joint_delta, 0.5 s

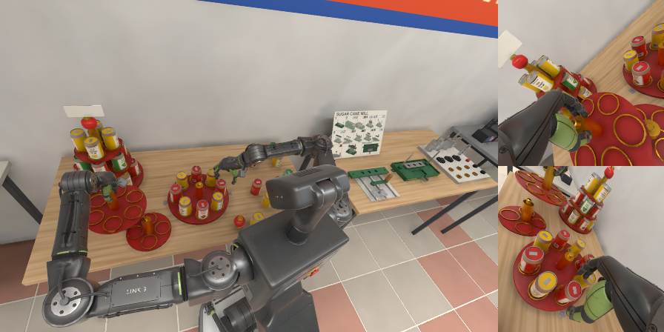R joints 96 36 -92 117 67 -62 49, 446 -20 166, 1 1 -100, 77 63 1, 63, tips 15 8 124, 24 86 125, 6 86 125, -10 40 66, -22 38 60. L joints 89 76 -76 91 93 -67 -6, 506 421 213, -1 1 -100, -94 35 1, 25, tips 16 -24 124, 24 -62 125, 6 -68 126, -10 -43 56, -22 -42 51. Torso joints 360. Base. Camera -124 351 972, 53 -46 -71, -50 -85 17

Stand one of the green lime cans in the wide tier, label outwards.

R500735498663498485493501t500499500i500500500m500500500r500500500l500500499 L518414498639401476739485t502472491i498509497m500515494r500500500l501501501 B500500500
